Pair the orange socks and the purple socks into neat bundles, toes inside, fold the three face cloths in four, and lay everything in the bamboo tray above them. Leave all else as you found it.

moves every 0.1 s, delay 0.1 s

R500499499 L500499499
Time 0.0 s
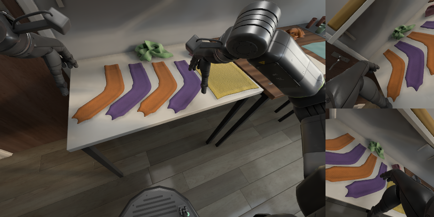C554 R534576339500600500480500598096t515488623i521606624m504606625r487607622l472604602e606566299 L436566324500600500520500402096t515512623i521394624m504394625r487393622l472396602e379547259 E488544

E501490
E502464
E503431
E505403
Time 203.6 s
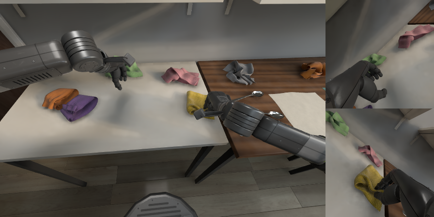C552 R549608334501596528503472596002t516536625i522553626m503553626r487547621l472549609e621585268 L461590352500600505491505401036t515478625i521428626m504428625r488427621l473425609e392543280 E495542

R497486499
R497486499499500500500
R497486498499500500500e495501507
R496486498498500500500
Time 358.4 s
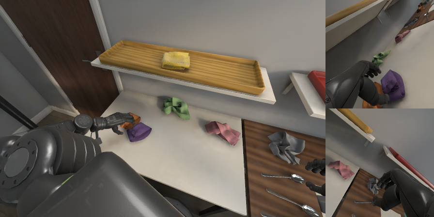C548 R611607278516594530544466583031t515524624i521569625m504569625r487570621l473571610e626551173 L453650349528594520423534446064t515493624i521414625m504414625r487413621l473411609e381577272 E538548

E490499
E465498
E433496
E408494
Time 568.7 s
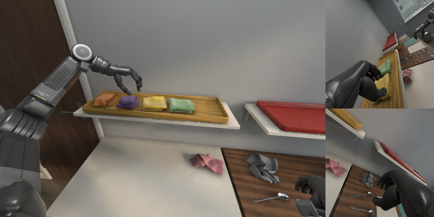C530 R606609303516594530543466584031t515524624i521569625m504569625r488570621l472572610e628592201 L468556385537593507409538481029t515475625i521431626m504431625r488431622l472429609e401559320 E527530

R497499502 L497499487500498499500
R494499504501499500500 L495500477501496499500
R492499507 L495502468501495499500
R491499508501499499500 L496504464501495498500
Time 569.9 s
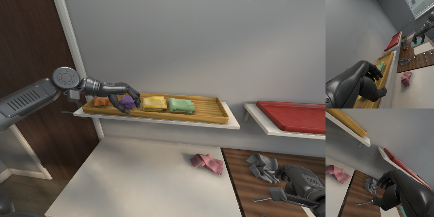C530 R597609314516592535538461584031t515524624i521569625m504569625r488570621l472572610e624600215 L473567361543589517417546468029t515475625i521431626m504431625r488431622l472429609e380557293 E527530

R493500511502498499500 L526533492502497496500
R492500510502498499500 L527535492502497496500
R493499510502498499500 L528535491501498496500
R493499510502498500500 L527534492501499497500
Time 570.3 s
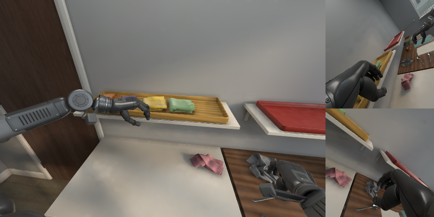C530 R594609318516591538535459584031t515524624i521569625m504569625r488570621l472572610e623602220 L483581358547586520421551466029t515475625i521431626m504431625r488431622l472429609e380557294 E527530

R494500510502498500500 L527531492502499497500
R494500510502498499500 L527528494502499497500
R494500509502499499500 L526526495501500497500
R494500509502499499500 L526525497501500498500
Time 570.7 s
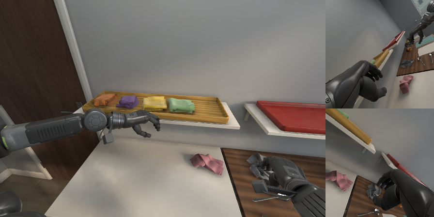C530 R591609323516590541533456584031t515524624i521569625m504569625r488570621l472572610e621604223 L493593356550583522424555466029t515475625i521431626m504431625r488431622l472429609e383561299 E527530

R494501508 L526523498501500498500
R496501508502499500500 L525521499501500498500
R496501507502499500500 L523520500501500498500
R496502506 L522518500
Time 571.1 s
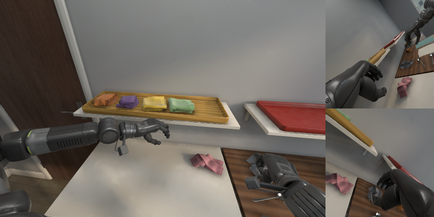C530 R589609326516589543532454583031t515524624i521569625m504569625r488570621l472572610e619605225 L503602356553582523425558467029t515475625i521431626m504431625r488431622l472429609e388568306 E527530

R497501505501499499500 L520516500501500499500
R497501504e500499504 L517513500
R498500502 L510508500e506508506
L504502500
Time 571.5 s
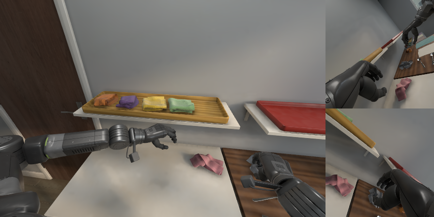C530 R588610328517588544530453583031t515524624i521569625m504569625r488570621l472572610e618605227 L509607356554581523426558467029t515475625i521431626m504431625r488431622l472429609e393574310 E527530

hold
hold
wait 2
R501499499
R502499499 L500499499
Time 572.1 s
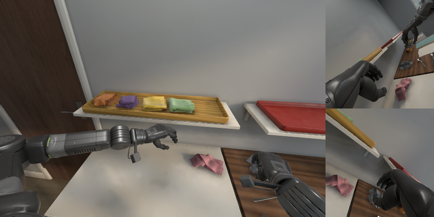C530 R588610328516588544531453583031t515524624i521569625m504569625r488570621l472572610e618605227 L509607356554581524426559467029t515475625i521431626m504431625r488431622l472429609e393574310 E527530

hold
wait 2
R500501499 L500500499
R500505499e494515498 L500504499e500507499
R500512499e489528498 L500511499e500515499
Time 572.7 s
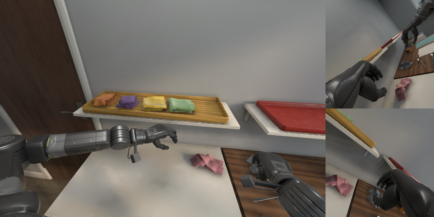C530 R588610328516588544531453583031t515524624i521569625m504569625r488570621l472572610e618607227 L509608356554581524426559467029t515475625i521431626m504431625r488431622l472429609e393574310 E527530

R500520498e487537498 L501520499e500523499
R501525499e488539497 L501525499e500527500
R501525499e489537498 L501525499e500527500
R501523499e491534500 L500522499e500524500
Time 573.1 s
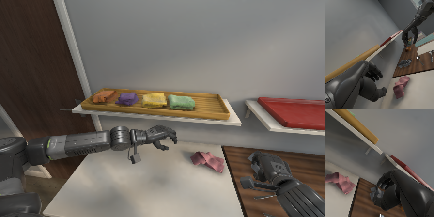C530 R588612328516588544531453583031t515524624i521569625m504569625r488570621l472572610e613614226 L509609356554581524426559467029t515475625i521431626m504431625r488431622l472429609e393577310 E527530

R501523499e492533500 L500522500e500524500
R500522499e494532501 L500522499e500524500
R500522500e494531502 L501522499e500525501
R500521500e494531502 L501521500e500524501
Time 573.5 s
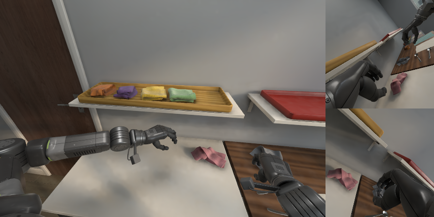C531 R587612326516588544531453583031t515524624i521569625m504569625r488570621l472572610e609618225 L508609354554581524426559467029t515475625i521431626m504431625r488431622l472429609e392577308 E527530

R501523500e494531501 L501523500e500524501
R501521499e495530502 L501521499e500523501
R501522499e494531502 L501522499e499524501
R501521499e494531503 L501521499e499523501
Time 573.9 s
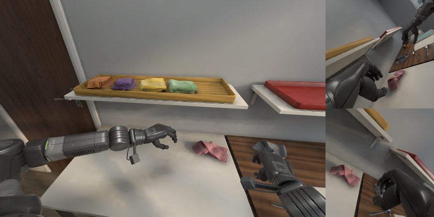C532 R586611324516588544531453583031t515524624i521569625m504569625r488570621l472572610e606620223 L507609352554581524426559467029t515475625i521431626m504431625r488431622l472429609e391577306 E527530

R501521500e494531504 L500521499e499523501
R500520500e493532504 L500520500e499523501
R500522499e491533504 L500520500e499523501
R501518499e491533506 L501517499e499522502
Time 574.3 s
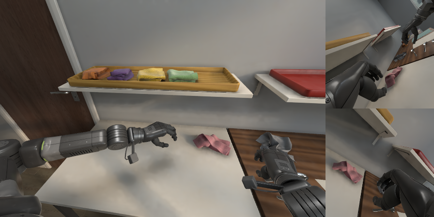C533 R584610320516588544530453583031t515524624i521569625m504569625r488570621l472572610e601623221 L505608349554581524426559467029t515475625i521431626m504431625r488431622l472429609e389577303 E527530

R501512499e492530509 L501512499e499518502
R501504499e491521508 L501505499e499511501
Le499504500
hold
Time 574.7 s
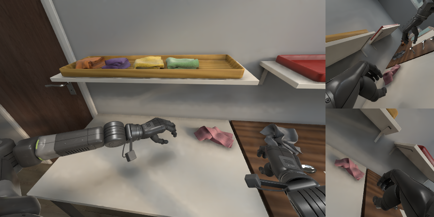C535 R582607317516588544530453583031t515524624i521569625m504569625r488570621l472572610e596624220 L503604345554581524426559467029t515475625i521431626m504431625r488431622l472429609e386574300 E527530

hold
hold
hold
E495503
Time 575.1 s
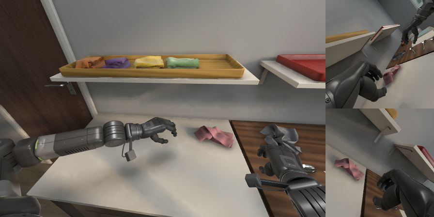C535 R582607317516588544530453583031t515524624i521569625m504569625r488570621l472572610e596624220 L503604345554581524426559467029t515475625i521431626m504431625r488431622l472429609e387574300 E527530

E475516
E448533
E429545
E431544
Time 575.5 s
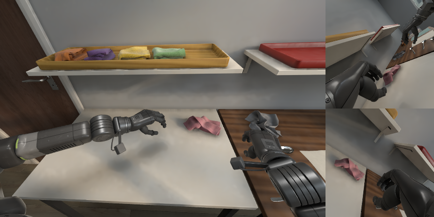C541 R567605330509588546516453587031t515524624i521569625m504569625r488570621l472572610e596622237 L484602345549581532432559455029t515475625i521431626m504431625r488431622l472429609e376572281 E517536

E453530
hold
hold
hold
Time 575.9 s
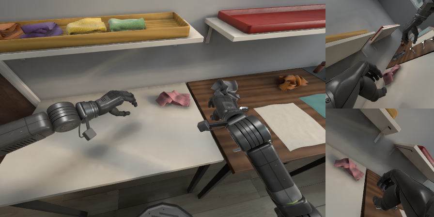C547 R549602340502588547502453588031t515524624i521569625m504569625r488570621l472572610e594619253 L466600342543581540440559445029t515475625i521431626m504431625r488431622l472429609e369569262 E508542

hold
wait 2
R498503503501499501500t500497500i500503500m500503500r500503500l500503500 L504501506t500503500i500497500m500497500r500496500l500497500
R495506508 L508504513501500500500m500496500l500496500
R492509512501499500500t500498500 L512506520501501499500t500503500
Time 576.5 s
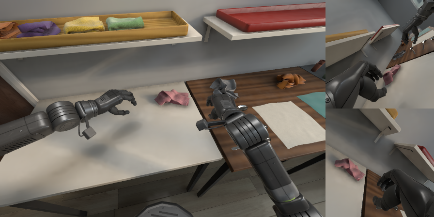C547 R548604342500588547502453588035t515522624i521572625m504572625r488572621l472574610e593620253 L467601344543581540441559445033t515477625i521429626m504429625r488429622l472427609e370572264 E508542

R491511514501499500500 L513507524501501499500
R490512514502499500500 L514507527
R489513515502499500500 L515508528501500499500
R488513516502498500500 L516508529502501499500
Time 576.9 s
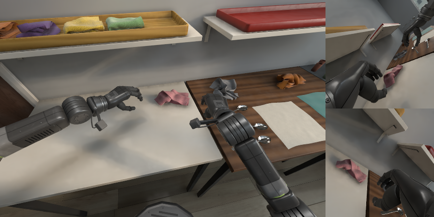C547 R544608348500587549500451587036t515522624i521572625m504572625r488573621l472575610e589621254 L472604354545580540441560446036t515478625i521428626m504427625r488428622l472425609e376579272 E508542

R488514517 L517508530502501499500
R488514517502498501500 L517508530
R488514517 L517509530501500499500
R488513516502498500500 L516508529
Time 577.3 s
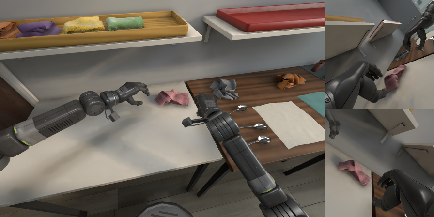C547 R539614355499586550499450586036t515522624i521572625m504572625r488573621l472575610e585622256 L479608366546579541441562448036t515478625i521428626m504427625r488428622l472425609e384583282 E508542

R489513516 L516507528502500499500
R490512515502499500500 L514507526502501499500
R490511513502499501500 L513506525
R491509511 L511505522501500499500
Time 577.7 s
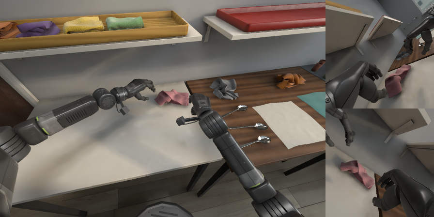C547 R534619361498585552497448585036t515522624i521572625m504572625r488573621l472575610e581623258 L484611377548577542441564450036t515478625i521428626m504427625r488428622l472425609e392582291 E508542

R493508509501499500500 L511505517
R496504505501499500500 L506503510501500499500
hold
hold
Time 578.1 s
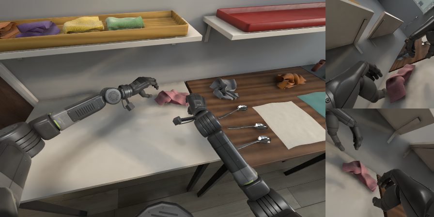C547 R532622364497585553496447585036t515522624i521572625m504572625r488573621l472575610e579623258 L487613382549576542442565450036t515478625i521428626m504427625r488428622l472425609e396585293 E508542

L501498498500500500500
hold
hold
R501502501 L503501501
R500504502501500500500 L506503503501500499500
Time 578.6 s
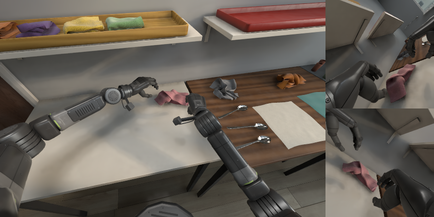C547 R532622364497585553496447585036t515522624i521572625m504572625r488573621l472575610e579623258 L487612382549576542442565450036t515478625i521428626m504427625r488428622l472425609e397586294 E508542

R499506503502500500500 L508504505
R499506503 L508504506502500499500
R499507504502500500500 L509505506502500499500
R500507505 L510506506502500498500
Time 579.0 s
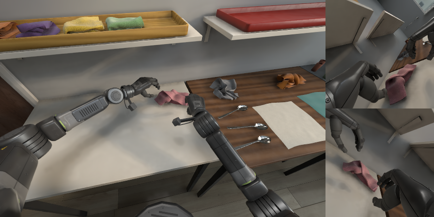C547 R532624365497584555496445584036t515522624i521572625m504572625r488573621l472575610e577624258 L490614384550575543443566451036t515478625i521428626m504427625r488428622l472425609e401590294 E508542

R500507507502500500500 L511505507
R499505508 L511506508501500499500
R499505508 L511506509501500499500
R499504508501500500500 L512506508501500499500
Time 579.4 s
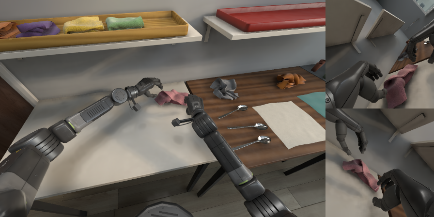C547 R531627369497583556496444582036t515522624i521572625m504572625r488573621l472575610e576624259 L494617388552573544444568452036t515478625i521428626m504427625r488428622l472425609e408596295 E508542

R500504509 L512504508
R500502509 L511504508
R500501509 L511503508
R500500509 L511503508
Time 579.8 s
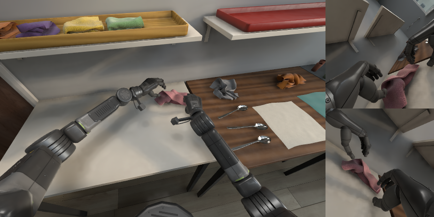C547 R531629372497582557496443582036t515522624i521572625m504572625r488573621l472575610e574623261 L498619391552573545445569453036t515478625i521428626m504427625r488428622l472425609e415599297 E508542

R500500510e499495508 L511503507
R500500509e499495508 L510503506
R500499508e498496507 L508502506
R500499507e497497506 L507501505
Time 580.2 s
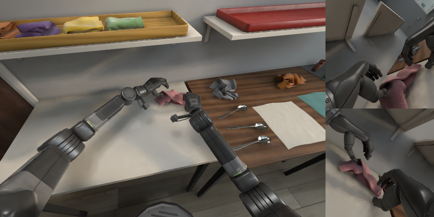C547 R531630376497582557496443582036t515522624i521572625m504572625r488573621l472575610e573622263 L502621395552573545445569453036t515478625i521428626m504427625r488428622l472425609e420600299 E508542

Re498498504
hold
hold
hold
hold
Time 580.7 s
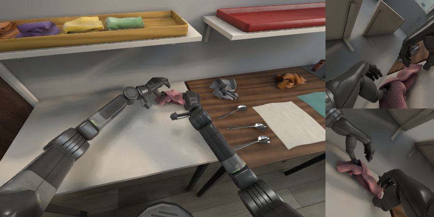C547 R530630378497582557496443582036t515522624i521572625m504572625r488573621l472575610e573621264 L503622396552573545445569453036t515478625i521428626m504427625r488428622l472425609e422601299 E508542

Rt500506500i500496500m500495500r500495500l500496500 Lt500494500i500506500m500505500r500506500l500505500
hold
Ri500496500m500495500l500496500 Lt500494500i500506500m500505500r500506500l500505500
Rt500505500i500496500m500495500r500495500l500495500 Lt500495500i500507500m500505500r500506500l500505500
Rt500504500i500496500m500495500l500495500 Lt500495500i500506500m500505500r500506500l500505500
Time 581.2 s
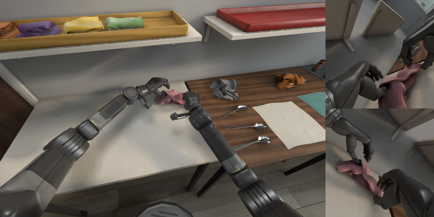C547 R530630378497582557496443582024t515528624i521567625m504566625r488567621l472570610e573621264 L503622396552573545445569453022t515472625i521436626m504434625r488435622l472432609e422601299 E508542

Rt500504500i500495500m500495500r500495500l500495500 Lt500496500i500507500m500505500r500506500l500506500
Rt500504500i500495500m500494500r500495500l500494500 Lt500495500i500507500m500505500r500506500l500506500
Rt500504500i500495500m500495500r500495500l500494500 Lt500495500i500507500m500505500r500506500l500506500
Rt500504500i500495500m500494500r500495500l500494500 Lt500495500i500507499m500505500r500506499l500506500
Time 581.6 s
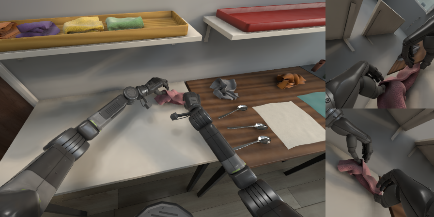C547 R530630378497582557496443582013t515533624i521561625m504559626r488561621l472562610e573621264 L503622396552573545445569453009t515466625i521444626m504440625r488443622l472439609e422601299 E508542

Rt500504500i500495500m500494500r500495500l500494500 Lt500495500i500507499m500505500r500506499l501506500
Rt500505500i500495500m500494500r500495500l500494500 Lt500495500i500506499m500505500r500506500l501506500
Rt500505500i500495500m500494500r500495500l501494500 Lt500494500i500506499m500505500l500506500
Rt500505500i500495500m500494499r500495500l501494500 Lt500492499m500505500r500505500l500506500
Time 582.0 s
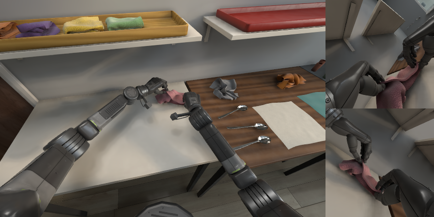C547 R531630378497582557496443582003t515537625i521556626m504553626r488555622l472555610e573621264 L503622396552573545445569453002t515464626i521448626m504446625r488450622l472447610e422601299 E508542

Rt500506500i500494500m500493499r500495500l500494499 Lt500494499i500503499m500505500
Rt500508499i500493499r500495500 Lt500496499m500506500
Rt500504499i500492498r500495500 Lt500489497i499507498m501502499
Rt501517494i499490496m501493496 Lt502477492i498513495m501505497
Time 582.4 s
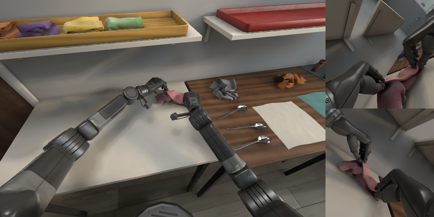C547 R530630378497582557496443582001t515536626i522553626m503551627r488549622l472549609e573621264 L503622396552573545445569453000t515463626i522448626m504450626r488453622l472451610e422601299 E508542

Rt503529489i498485494m501490495 Lt503466485i497519492m501507495
Rt504537483i497481492m502488494 Lt504464483i498519491m501509495
hold
Rm501488493
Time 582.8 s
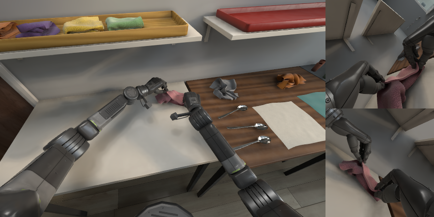C547 R531630378497582557496443582000t516538626i523551626m508551627r488547622l472549609e573621264 L503622396552573545445569453000t514460625i521449626m505450626r488453622l472451610e422601299 E508542

Rt503536483
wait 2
R499494497501500501500 L499495498
R498489495 L497492496500499499500
R498485493502499502500 L496489494
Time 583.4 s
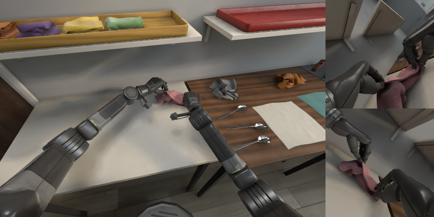C547 R530628377497582557497443582000t517538626i523551626m509551627r488547622l472549609e573621264 L503620395552572545445569453000t514460625i520448626m505450626r488453622l472451610e420600299 E508542

R498484492 L496489492499499500500e482485503
R498484491501499502500e511496501 L496487491499498500500e479479505
R497483491501499502500e512495502 L495487490
R498484491501498502500e510496501 L496488490499499500500
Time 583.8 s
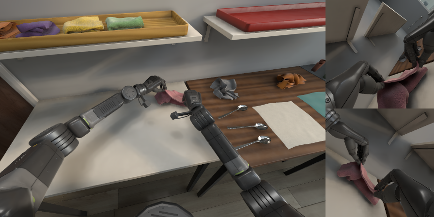C547 R529622374494581559497441581000t517538626i523551626m509551627r488547622l472549609e576620264 L501616392551573546447569451000t514460625i520448626m505450626r488453622l472451610e413593300 E508542

R499486491500498502500 L497489490498499500500e483473506
R499486491 L498489489e486482502
R500484489500499502500 L498488486498498500500e492507492
R501483487499498502500 L498488484497497500500e497525484
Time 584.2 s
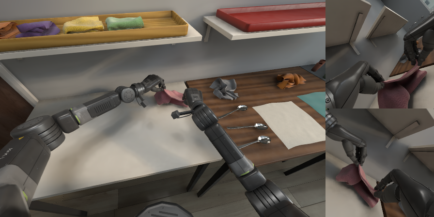C547 R528616371491580559497441581000t517538626i523551626m509551627r488547622l472549609e578620264 L499613388551574545447568449000t514460625i520448626m505450626r488453622l472451610e407588300 E508542

R502482485499497502500 L497486483497496500500e499528483
R502482484498497502500 L497485482497497501500
R502484483497497503500 L498486479497497501500
R502483482497497503500 L498486477497496501500
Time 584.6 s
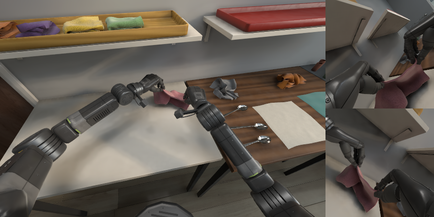C547 R529610365486582556495443582000t517538626i523551626m509551627r488547622l472549609e583619263 L498607382548576544449565443000t514460625i520448626m505450626r488453622l472451610e406596294 E508542

R501484481497496503500 L498487476496495501500
R502483480496496503500 L499487475495495501500
R502484481495495504500 L499486475495495501500
R502483481495496504500 L499486475495496501500
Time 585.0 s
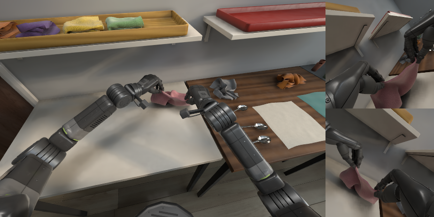C547 R529604358479584551493447584000t517538626i523551626m509551627r488547622l472549609e587617263 L497603372544579542452561436000t514460625i520448626m505450626r488453622l472451610e405602289 E508542

R502483482496496504500 L498485475495495502500
R502482482496496503500 L498484476495495502500
R502482484496497503500 L499483477495496501500
R501481485495498504500 L499483479494496501500
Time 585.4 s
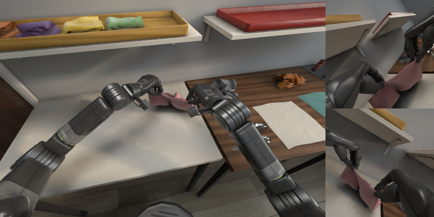C547 R529598351473585545492451587000t517538626i523551626m509551627r488547622l472549609e591615263 L496597363540583539456555430000t514460625i520448626m505450626r488453622l472451610e405602288 E508542

R501481486495498504500 L499482480494496501500
R501479487495498503500 L499481481494496502500
R501480488496498503500 L499481483495496502500
R501480488496498503500 L498480484495496501500
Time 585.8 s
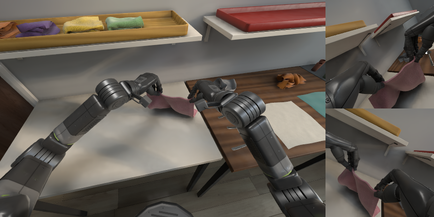C547 R529590346468586539491456590000t517538626i523551626m509551627r488547622l472549609e592612267 L495591356537586535459549423000t514459625i520448626m505449626r488453622l472451610e405600291 E508542

R501480489495499503500 L498480484494496501500
R500479489495499503500e505486512 L499479484494496501500
R499479490496499503500e508483512 L499480485494496501500
R500480491496498503500e508483511 L499480486494497501500
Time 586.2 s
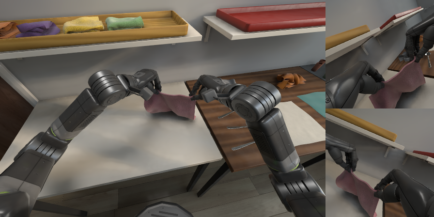C547 R529583342464587533492462592000t517538626i523551626m509551627r488547622l472549609e594607271 L494583350534589530463542417000t514459625i520448626m505449626r488453622l472451610e408597295 E508542

R500481492496498502500 L499481487495497501500
R500481492496499502500 L499480488495497501500
R499483492496499502500 L499481489495497501500
R499483493496499502500 L499481490495497501500
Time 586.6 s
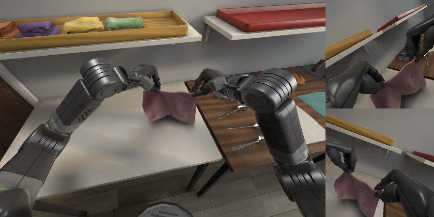C547 R529576339461588528491466594000t517538626i523551626m509551627r488547622l472549609e594602275 L494576345532591525466536413000t514459625i520448626m505449626r488453622l472451610e410592300 E508542

R500484494496499502500 L499482491495497501500
R500484495496499502500 L499483492495497500500e503482511
R500485495497499502500 L499485492496498500500e502482509
R499488496498499501500 L499487493497498501500
